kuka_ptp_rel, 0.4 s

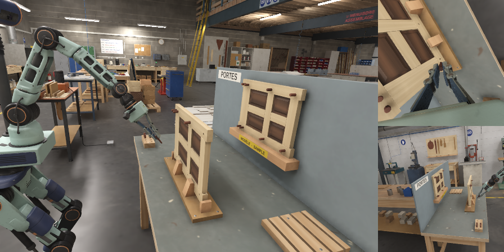R joints 5 20 -4 113 -31 10 -49, 625 -118 187, 59 -20 -78, -73 28 -62, 12. Torso joints 323. Base. Camera 463 -1147 564, 30 91 -30, 95 -30 4

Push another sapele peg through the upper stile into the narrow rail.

PTP_REL {A1 10.64, A2 1.49, A3 -6.32, A4 5.50, A5 -8.83, A6 -25.48, A7 -6.10}
GRIP(0.0)
